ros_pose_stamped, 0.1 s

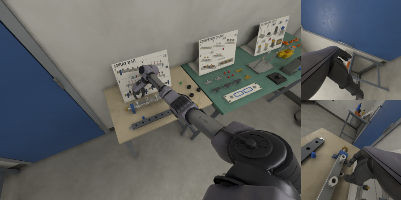R 579 -422 928, -8 4 -100, 58 81 -2, 13, tips 15 27 125, 22 66 126, 5 44 74, -11 40 66, -27 38 60. L 503 376 929, 42 55 -72, -89 9 -45, 96, tips 15 12 123, 26 -105 124, 5 -106 125, -16 -106 122, -40 -102 103. Base. Head -53 56. Camera 203 -57 1655, 34 -44 -83, -80 -60 0
right_pose: {position: {x: 0.5787, y: -0.4220, z: 0.9283}, orientation: {x: -0.307, y: -0.951, z: -0.005, w: 0.044}}
right_gripper: {position: 0.0125}
right_thumb: {thumb_x: 0.0153, thumb_y: 0.0273, thumb_z: 0.1247}
right_index: {index_x: 0.0221, index_y: 0.0660, index_z: 0.1259}
right_middle: {middle_x: 0.0050, middle_y: 0.0437, middle_z: 0.0743}
right_ring: {ring_x: -0.0113, ring_y: 0.0403, ring_z: 0.0656}
right_little: {little_x: -0.0271, little_y: 0.0379, little_z: 0.0597}
left_pose: {position: {x: 0.5027, y: 0.3758, z: 0.9293}, orientation: {x: -0.674, y: 0.639, z: 0.039, w: 0.369}}
left_gripper: {position: 0.0960}
left_thumb: {thumb_x: 0.0150, thumb_y: 0.0120, thumb_z: 0.1231}
left_index: {index_x: 0.0259, index_y: -0.1054, index_z: 0.1244}
left_middle: {middle_x: 0.0050, middle_y: -0.1062, middle_z: 0.1253}
left_ring: {ring_x: -0.0161, ring_y: -0.1063, ring_z: 0.1217}
left_little: {little_x: -0.0397, little_y: -0.1020, little_z: 0.1032}
base: {forward: 0.0000, left: 0.0000, turn_left: 0.000}
head: {pan: -0.923, tilt: 0.979}

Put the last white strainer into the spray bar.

right_pose: {position: {x: 0.5767, y: -0.4210, z: 0.9103}, orientation: {x: -0.307, y: -0.951, z: -0.005, w: 0.043}}
right_gripper: {position: 0.0126}
right_thumb: {thumb_x: 0.0153, thumb_y: 0.0272, thumb_z: 0.1248}
right_index: {index_x: 0.0220, index_y: 0.0655, index_z: 0.1254}
right_middle: {middle_x: 0.0050, middle_y: 0.0437, middle_z: 0.0744}
right_ring: {ring_x: -0.0116, ring_y: 0.0409, ring_z: 0.0650}
right_little: {little_x: -0.0273, little_y: 0.0379, little_z: 0.0594}
left_pose: {position: {x: 0.5028, y: 0.3759, z: 0.9294}, orientation: {x: -0.674, y: 0.639, z: 0.039, w: 0.369}}
